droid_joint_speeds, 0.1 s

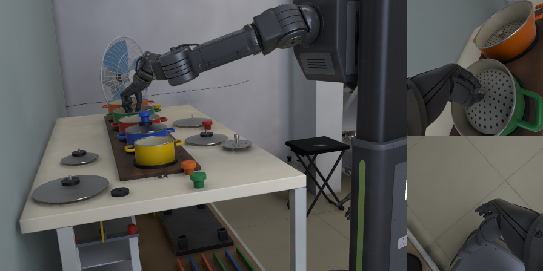R joints 7 23 -58 25 132 -12 27, 276 -276 441, 27 72 -64, 10 -68 -73, 81, tips 13 -10 103, 18 89 104, 3 90 105, -11 90 102, -24 88 86. L joints 58 56 -56 75 41 -67 54, 619 459 919, 1 3 -100, -82 -57 -2, 8, tips 13 -28 104, 20 -49 105, 5 -47 105, -8 -36 47, -18 -35 43. Torso joints 728. Base. Camera -790 994 1177, 84 -49 -24, -52 -85 -6

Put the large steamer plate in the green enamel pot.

[0.00, 0.00, 0.00, 0.00, 0.00, 0.00, 0.00, 0.00, 0.000, 0.000, 0.000, 0.000, 0.000, 0.000, 0.000, 0.000, 0.000, 0.000, 0.000, 0.000, 0.000, 0.000, 0.000, -0.04, -0.02, -0.02, -0.03, -0.03, 0.05, 0.03, 1.00, 0.000, 0.000, 0.000, 0.000, 0.000, 0.000, 0.000, 0.000, 0.000, 0.000, 0.000, 0.000, 0.000, 0.000, 0.000, 0.000, 0.000, 0.000, 0.00]
